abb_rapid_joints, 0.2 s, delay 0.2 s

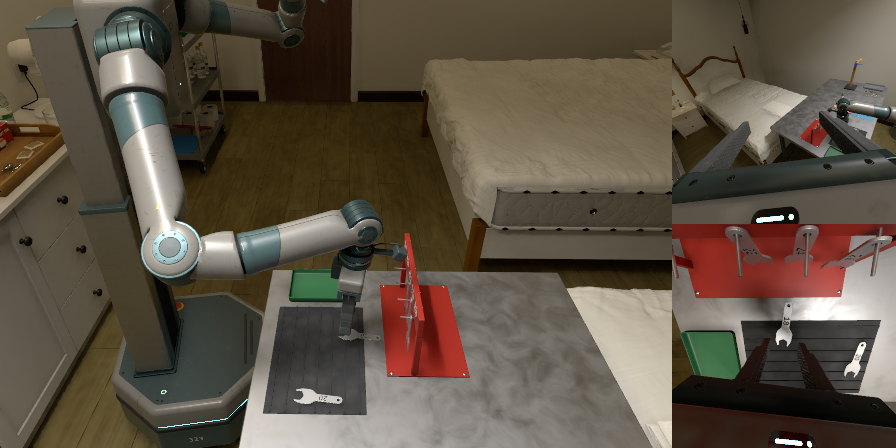R joints 10 51 -8 94 -126 100 27, 469 -538 54, -8 3 -100, -32 -95 0, 51. L joints 66 31 -27 133 -109 80 29, 554 33 610, 51 -78 -35, -83 -56 4, 128. Torso joints 849. Camera 332 -1286 833, 12 81 -57, 99 -15 0
T_ROB_R: MoveAbsJ [9.9,50.9,-8.4,94.1,-125.9,100.1,27.4], vmax, fine, tool0;
T_ROB_R: g_MoveTo 51.0;
T_ROB_L: MoveAbsJ [66.4,31.3,-27.4,133.1,-109.5,79.6,29.3], vmax, fine, tool0;
T_ROB_L: g_MoveTo 128.0;
Set_torso [849.4];

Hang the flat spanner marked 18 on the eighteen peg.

T_ROB_R: MoveAbsJ [10.1,50.2,-9.5,92.7,-126.9,98.9,27.0], vmax, fine, tool0;
T_ROB_R: g_MoveTo 41.0;
T_ROB_L: MoveAbsJ [66.3,31.3,-27.5,133.1,-109.4,79.5,29.3], vmax, fine, tool0;
